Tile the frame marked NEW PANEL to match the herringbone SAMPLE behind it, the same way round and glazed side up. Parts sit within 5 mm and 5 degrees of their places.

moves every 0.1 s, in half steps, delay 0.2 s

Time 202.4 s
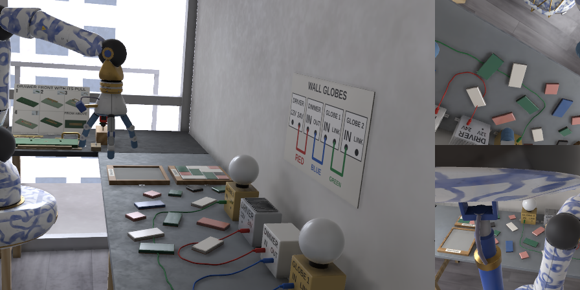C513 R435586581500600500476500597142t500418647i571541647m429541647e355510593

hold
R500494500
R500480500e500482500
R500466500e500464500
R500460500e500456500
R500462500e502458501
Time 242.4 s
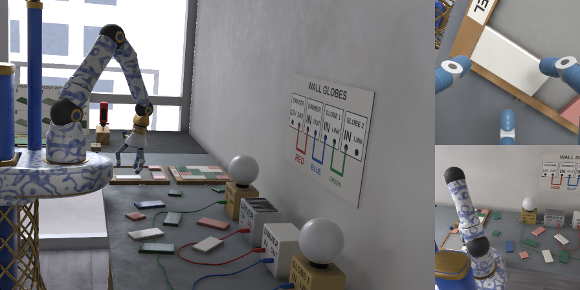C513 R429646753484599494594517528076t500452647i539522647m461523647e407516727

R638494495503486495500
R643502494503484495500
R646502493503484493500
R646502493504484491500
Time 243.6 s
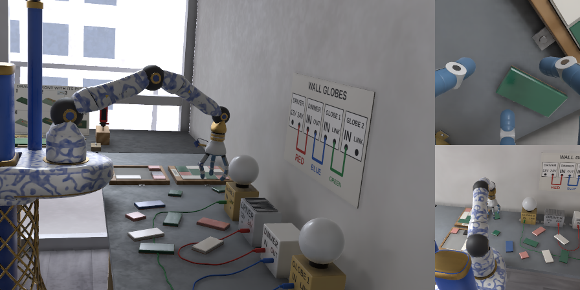C513 R514650748495600497582506557074t500455647i539522647m461523647e447555722

R514518502502498496500
R503508504
hold
R500500500
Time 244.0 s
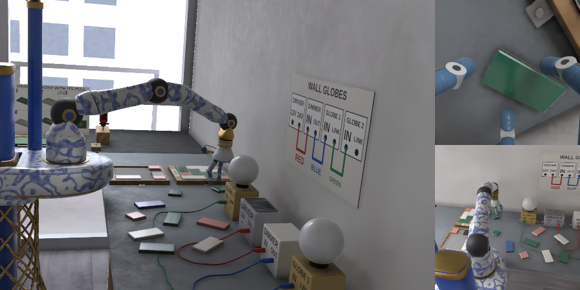C513 R519654748497600498581504558074t500455647i539522647m461523647e450562721

hold
R502502501
R504508502
R506516501
R507518499498502499500
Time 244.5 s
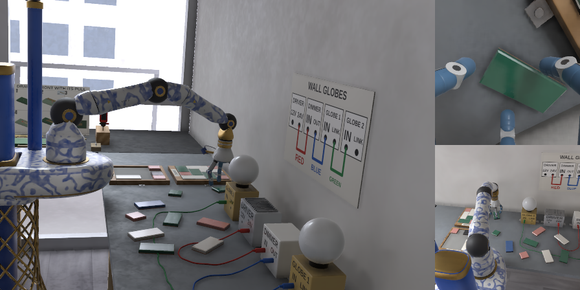C513 R519654748497600498581504558074t500455647i539522647m461523647e450562721

R504514500
R502506501
hold
hold
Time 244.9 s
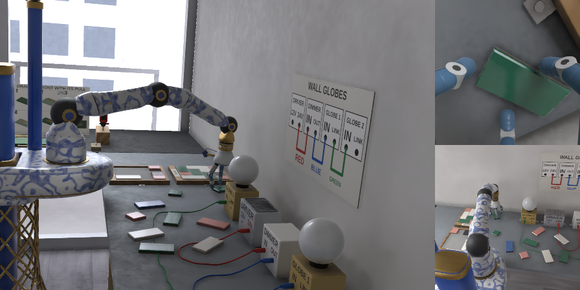C513 R520658748497600497582504558074t500455647i539522647m461523647e451566722

R500500500
Ri492496500m508495500
Ri493496503m506496503
Ri493496503m506496503
Ri492495502m508496502
Ri489494499m511494500
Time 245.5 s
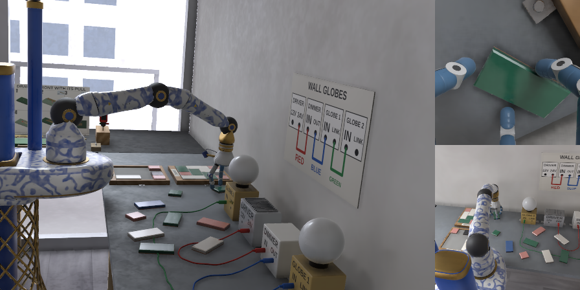C513 R520658748497600497582504558066t500455647i534519649m466520648e451567722

Ri488493498m511494499
Ri487493497m512493498
Ri486494497m513493497
Ri486496497m513495497
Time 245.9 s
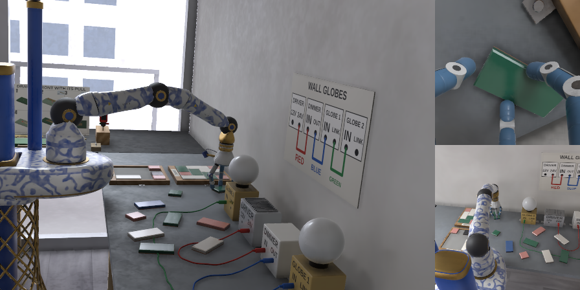C513 R520658748498600497582504558056t500455647i527515649m472515650e451566722

Ri486498497m513497497
hold
hold
R496490498500498500500
R491476500500496500500
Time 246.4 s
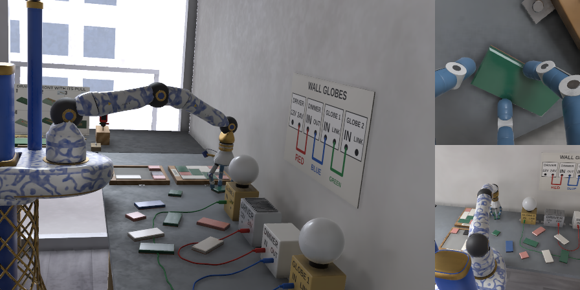C513 R520658748498600497582503558054t500455647i527512650m471513650e451566722

R479458503500492500500
R462446506500484500500
R440446509500474500500
R420456510500466500500e450408507
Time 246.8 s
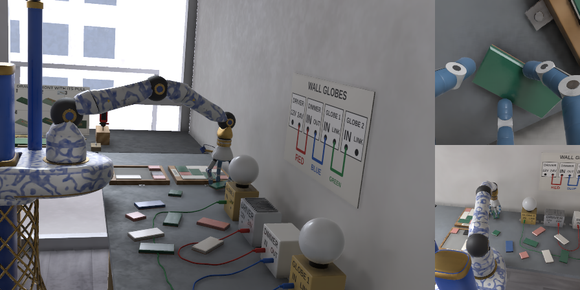C513 R516650749498600497577503563054t500455647i526512650m471513650e448556722

R402472515499458502500
R388488515499452502500
R383496517499448502500
R382496519499448502500
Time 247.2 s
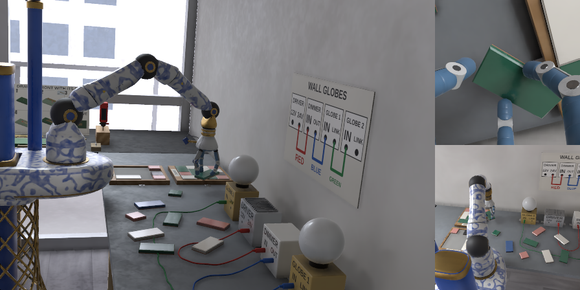C513 R499644751499600497559503581054t500455647i526512650m471513650e439541723

R382498519499450502500
R382500519499450502500
R384500519499448502500
R388504519499450502500
